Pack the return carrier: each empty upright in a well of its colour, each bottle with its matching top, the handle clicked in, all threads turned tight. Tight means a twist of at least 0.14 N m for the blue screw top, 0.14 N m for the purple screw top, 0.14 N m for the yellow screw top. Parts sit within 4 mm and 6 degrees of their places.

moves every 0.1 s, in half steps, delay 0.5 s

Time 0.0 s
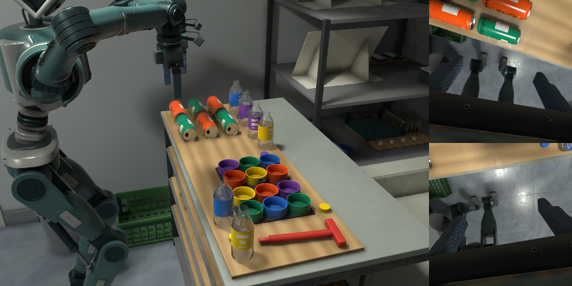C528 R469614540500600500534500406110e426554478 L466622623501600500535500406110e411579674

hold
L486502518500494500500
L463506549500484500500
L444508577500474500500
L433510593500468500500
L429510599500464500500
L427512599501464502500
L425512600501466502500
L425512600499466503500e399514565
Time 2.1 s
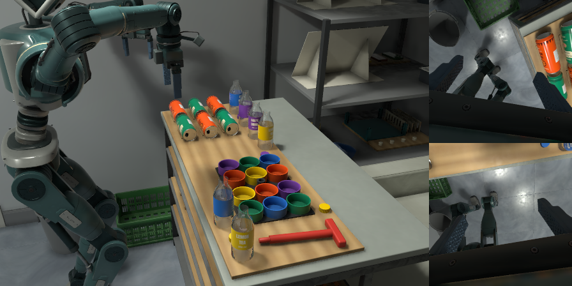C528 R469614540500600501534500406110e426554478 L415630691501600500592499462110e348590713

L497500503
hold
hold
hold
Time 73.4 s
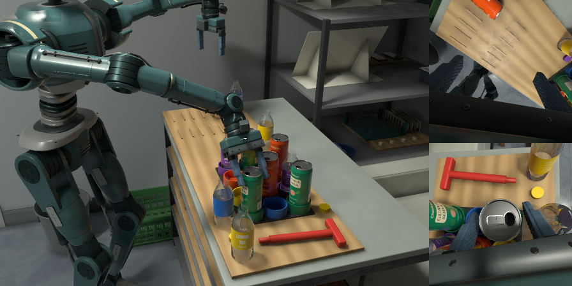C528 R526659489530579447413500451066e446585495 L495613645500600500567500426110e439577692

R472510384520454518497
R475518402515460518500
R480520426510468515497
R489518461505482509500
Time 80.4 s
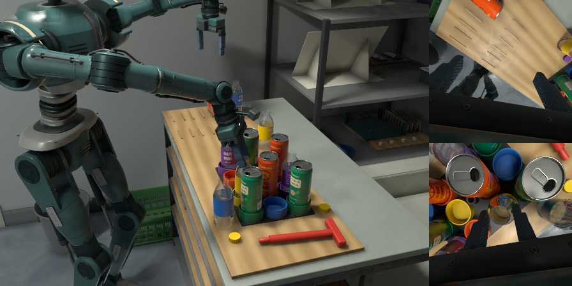C528 R521658510534594491473501404036e441579481 L495613645500600500567500426110e439577692

R448510415497474475500e413492409
R457520433499480481500
R473522459499486487500
R488514481
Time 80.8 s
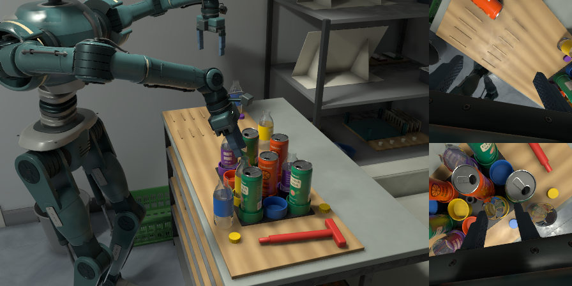C528 R517645502541591492480501402042e435571472 L495613645500600500567500426110e439577692

hold
hold
hold
hold
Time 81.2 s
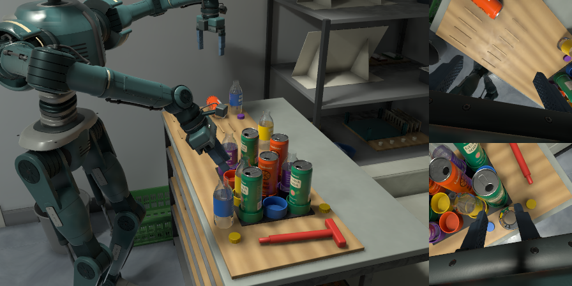C528 R506647486556583499496501400042e419569453 L495613645500600500567500426110e439577692

hold
R502498499
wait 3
R500526500
R498550501
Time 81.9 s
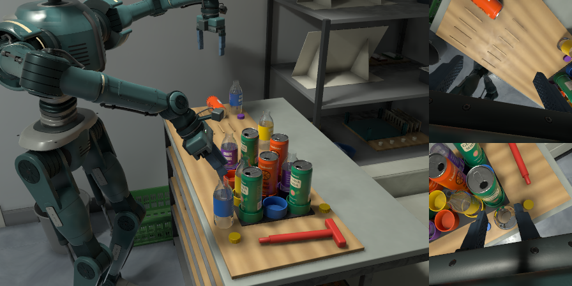C528 R506648485557582500498501400042e416570451 L495613645500600500567500426110e439577692

R497556499
R500542500500500500497
R500524500
R500508500500500500497
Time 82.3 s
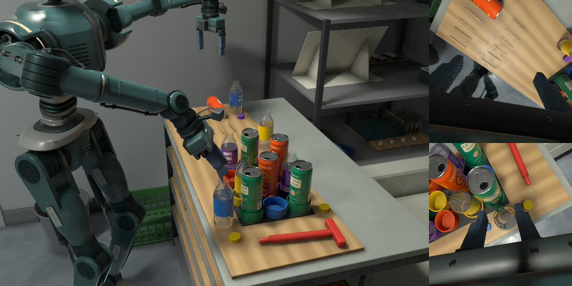C528 R506648485557582500498501400042e416570451 L495613645500600500567500426110e439577692

hold
R500498500500500500497
hold
R500500500500500500497
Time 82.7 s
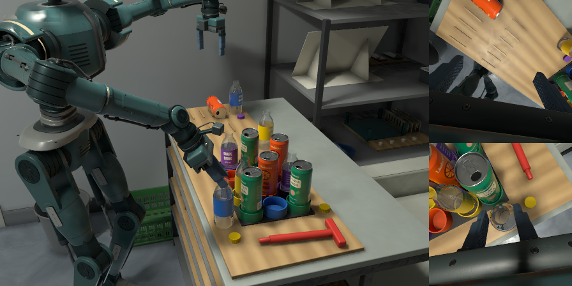C528 R506659485557582500498501400039e418575452 L495613645500600500567500426110e439577692

hold
R500500500500500500497
hold
R500500500500500500497
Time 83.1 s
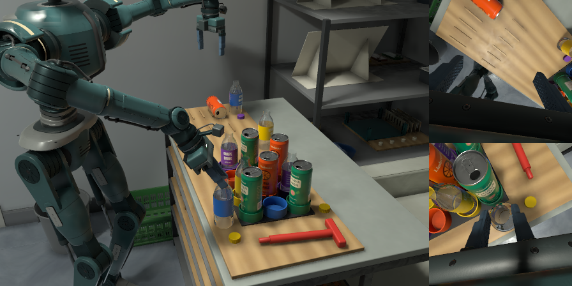C528 R506659485557582500498501400033e418576452 L495613645500600500567500426110e439577692

hold
R500500500500500500497
hold
R500494500500500500497
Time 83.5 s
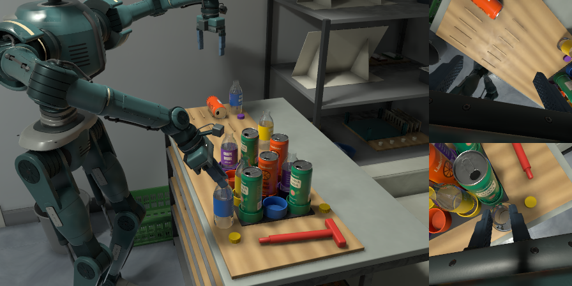C528 R506659485557582500498501400027e418576452 L495613645500600500567500426110e439577692

R503458501500500500497
R507418502499502498500
R512386504499502498497
R516374507500504500500
R519368505e494432511
R522372507501504502500
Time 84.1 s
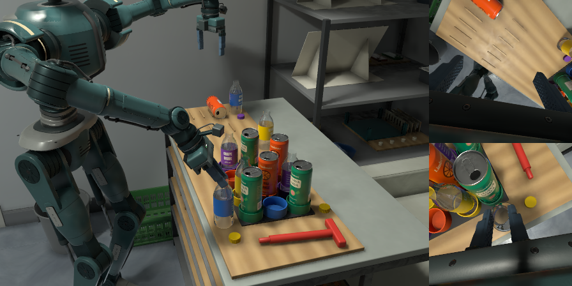C528 R506659485557582500498501400024e418576452 L495613645500600500567500426110e439577692

R530390510500506500500
R542414514500508500500
R573450521498514501500
R602480531498520501500
